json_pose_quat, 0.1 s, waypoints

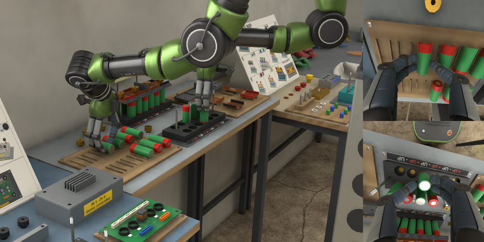R 384 -144 929, -1 3 -100, -14 99 3, 26, tips 0 -22 145, 12 21 146, -12 21 147. L 556 156 883, 0 0 -100, -17 -99 0, 20, tips 0 19 145, 12 -19 146, -12 -19 146. Base. Camera -150 1258 1463, 37 -85 -37, -91 -41 2
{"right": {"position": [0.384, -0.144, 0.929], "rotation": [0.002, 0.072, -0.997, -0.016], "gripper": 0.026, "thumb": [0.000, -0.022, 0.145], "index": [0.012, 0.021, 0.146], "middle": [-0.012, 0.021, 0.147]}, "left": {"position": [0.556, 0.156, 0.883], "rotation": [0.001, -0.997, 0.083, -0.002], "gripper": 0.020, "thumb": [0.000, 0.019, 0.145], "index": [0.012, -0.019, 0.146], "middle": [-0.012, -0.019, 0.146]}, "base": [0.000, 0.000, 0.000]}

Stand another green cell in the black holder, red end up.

{"right": {"position": [0.385, -0.143, 0.955], "gripper": 0.027, "middle": [-0.012, 0.022, 0.147]}, "left": {"position": [0.553, 0.151, 0.907], "rotation": [0.000, -0.997, 0.083, -0.003], "gripper": 0.006, "thumb": [0.000, 0.007, 0.140], "index": [0.012, -0.010, 0.143], "middle": [-0.012, -0.010, 0.143]}}
